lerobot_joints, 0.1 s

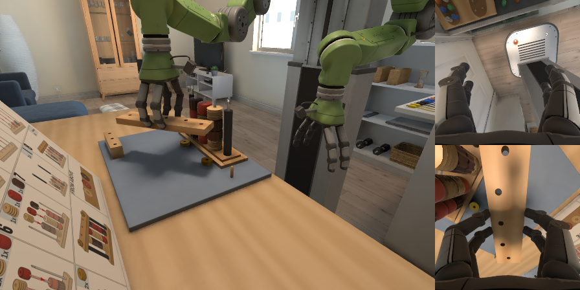R joints -26 2 47 55 133 130 120, 498 3 913, 1 1 -100, 78 63 1, 54, tips 19 -35 146, 18 35 146, -18 35 146, -18 -35 146. L joints -2 -47 -7 136 30 -99 108, 142 197 808, 0 0 -100, -26 -97 0, 126, tips 18 74 147, 18 -74 147, -18 -74 147, -18 74 147. Torso joints 791. Base. Camera 665 528 1095, -47 -77 -43, -85 52 0
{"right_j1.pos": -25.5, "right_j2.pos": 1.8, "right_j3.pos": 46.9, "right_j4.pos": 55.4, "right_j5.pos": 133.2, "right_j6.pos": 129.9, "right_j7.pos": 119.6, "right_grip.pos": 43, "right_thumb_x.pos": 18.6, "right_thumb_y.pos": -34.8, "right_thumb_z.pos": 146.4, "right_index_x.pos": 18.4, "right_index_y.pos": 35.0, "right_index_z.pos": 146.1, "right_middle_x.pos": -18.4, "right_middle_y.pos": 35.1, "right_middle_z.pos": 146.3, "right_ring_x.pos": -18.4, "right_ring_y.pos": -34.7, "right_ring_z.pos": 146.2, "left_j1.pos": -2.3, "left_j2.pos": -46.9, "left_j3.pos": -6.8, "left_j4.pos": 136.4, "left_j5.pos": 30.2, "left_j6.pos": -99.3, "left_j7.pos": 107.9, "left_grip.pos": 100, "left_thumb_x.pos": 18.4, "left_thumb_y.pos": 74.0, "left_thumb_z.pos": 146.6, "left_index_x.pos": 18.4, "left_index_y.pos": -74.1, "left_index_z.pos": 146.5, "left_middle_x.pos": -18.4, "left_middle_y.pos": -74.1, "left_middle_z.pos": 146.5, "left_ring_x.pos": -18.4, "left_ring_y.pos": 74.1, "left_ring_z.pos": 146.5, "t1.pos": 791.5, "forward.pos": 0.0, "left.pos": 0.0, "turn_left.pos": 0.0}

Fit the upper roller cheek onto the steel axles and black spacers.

{"right_j1.pos": -25.9, "right_j2.pos": -1.6, "right_j3.pos": 57.7, "right_j4.pos": 52.7, "right_j5.pos": 126.5, "right_j6.pos": 139.2, "right_j7.pos": 99.7, "right_grip.pos": 31, "right_thumb_x.pos": 18.6, "right_thumb_y.pos": -12.8, "right_thumb_z.pos": 140.9, "right_index_x.pos": 18.4, "right_index_y.pos": 5.5, "right_index_z.pos": 138.1, "right_middle_x.pos": -18.4, "right_middle_y.pos": 5.1, "right_middle_z.pos": 138.3, "right_ring_x.pos": -18.4, "right_ring_y.pos": -5.7, "right_ring_z.pos": 138.3, "left_j1.pos": -2.4, "left_j2.pos": -46.9, "left_j3.pos": -6.8, "left_j4.pos": 136.4, "left_j5.pos": 30.2, "left_j6.pos": -99.3, "left_j7.pos": 108.0, "left_grip.pos": 100, "left_thumb_x.pos": 18.4, "left_thumb_y.pos": 74.0, "left_thumb_z.pos": 146.6, "left_index_x.pos": 18.4, "left_index_y.pos": -74.1, "left_index_z.pos": 146.5, "left_middle_x.pos": -18.4, "left_middle_y.pos": -74.1, "left_middle_z.pos": 146.5, "left_ring_x.pos": -18.4, "left_ring_y.pos": 74.1, "left_ring_z.pos": 146.5, "t1.pos": 791.5, "forward.pos": -0.1, "left.pos": 0.0, "turn_left.pos": 0.0}
